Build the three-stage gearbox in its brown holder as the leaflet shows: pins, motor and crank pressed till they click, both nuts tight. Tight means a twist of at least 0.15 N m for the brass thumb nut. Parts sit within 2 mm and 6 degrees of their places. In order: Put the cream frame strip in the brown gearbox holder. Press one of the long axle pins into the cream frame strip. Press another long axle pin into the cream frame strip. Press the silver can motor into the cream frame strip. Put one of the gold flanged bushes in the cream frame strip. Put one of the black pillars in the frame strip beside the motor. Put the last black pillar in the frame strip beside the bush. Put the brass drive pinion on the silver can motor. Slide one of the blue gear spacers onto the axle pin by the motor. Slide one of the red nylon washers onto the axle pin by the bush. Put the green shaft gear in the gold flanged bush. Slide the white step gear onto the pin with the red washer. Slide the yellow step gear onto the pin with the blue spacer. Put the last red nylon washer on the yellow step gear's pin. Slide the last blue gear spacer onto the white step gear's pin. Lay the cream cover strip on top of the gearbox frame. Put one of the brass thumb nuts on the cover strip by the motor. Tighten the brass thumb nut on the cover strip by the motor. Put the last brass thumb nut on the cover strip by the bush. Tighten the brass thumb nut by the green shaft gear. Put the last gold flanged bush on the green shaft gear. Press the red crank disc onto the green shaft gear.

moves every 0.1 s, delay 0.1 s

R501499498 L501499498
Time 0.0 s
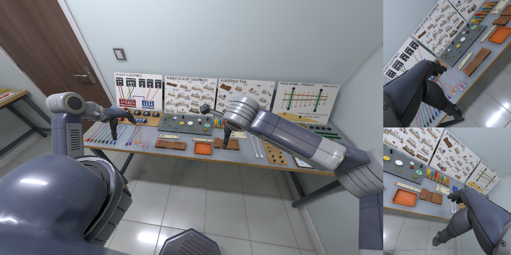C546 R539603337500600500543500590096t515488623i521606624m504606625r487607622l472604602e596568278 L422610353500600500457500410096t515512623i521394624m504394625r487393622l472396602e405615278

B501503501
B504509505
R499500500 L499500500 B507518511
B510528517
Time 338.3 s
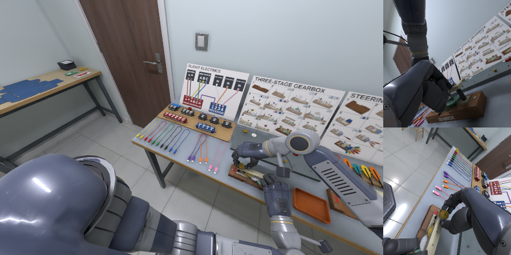C546 R553626317501600499424501564017t515530624i524562625m506562625r490542556l478542551e617594242 L577629303510554584495584447000t521456580i517452624m506457574r490460566l478462560e492631257

R499500500500549500500
R500500500500550500500
R500500501500551500500
R500500501500550500500
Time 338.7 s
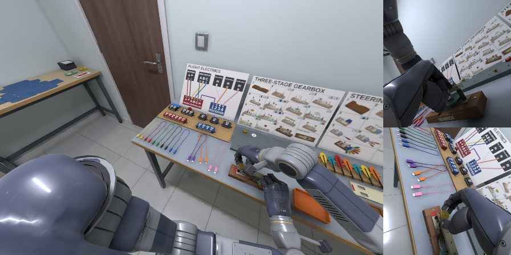C546 R553626317500600499487501599017t515530624i524562625m506562625r490542556l478542551e613601243 L577629303510554584495584447000t521456580i517452624m506457574r490460566l478462560e492631257

R500500500500545499500e483499534
R500499501500538499500
R500499501500529499500
R500499501500521499500
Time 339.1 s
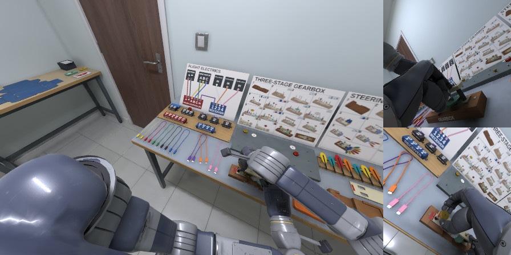C546 R553626317499600500543500590017t514529624i524562625m506562625r490542556l478542551e606602255 L577629303510554584495584447000t521456580i517452624m506457574r490460566l478462560e492631257

R500499501499511499500
hold
Li502513494
hold
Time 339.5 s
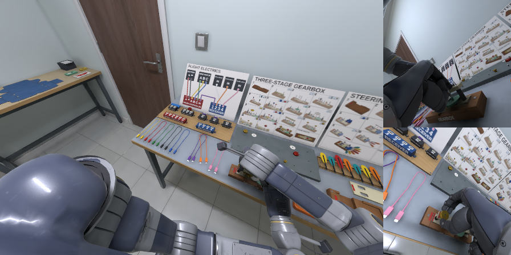C546 R553626317500600500551500586017t514529624i524562625m506562625r490542556l478542551e603602258 L577629303510554584495584447000t521456580i517452624m506457574r490460566l478462560e492631257

R500500500500498500500t501508498i500497499m500497499 Li502513494
R500500500500492500500t500502500i500499500m500499500e508496494 Li498514493
R500500500500483500500t500499500i500501500m500501500 Li497513494
R500500500499472500500t500498500i500503500m500502500 Li498514493
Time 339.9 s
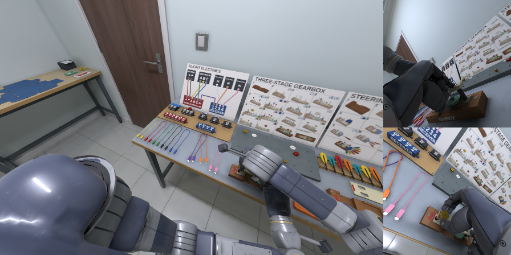C546 R553626317500600500540500592019t515528625i524562625m506562625r490542556l478542551e607601255 L577629303510554584495584447000t521456580i521453625m506457574r490460566l478462560e492631257

R500500500499464500500t500497500i500504500m500504500 Li499513494
R499500500500456500500t500496500i500504500m500505500e522492467
R499500500500450500500 Li501514494
R499500500500450500500t500499500i500503500m500503500r500500503l500499501e519482478 Li503513494
